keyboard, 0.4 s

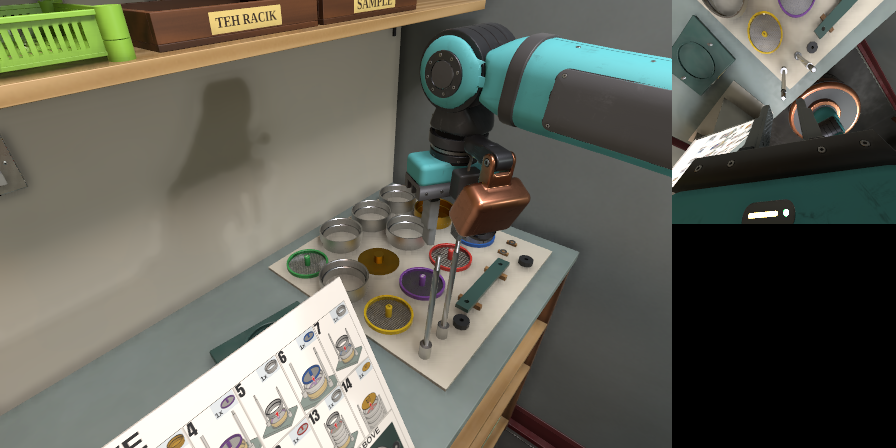R 143 324 453, 0 100 0, 97 0 24, 34. Base. Camera 1407, -2 56 83, 100 3 0

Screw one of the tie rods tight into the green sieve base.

> f17
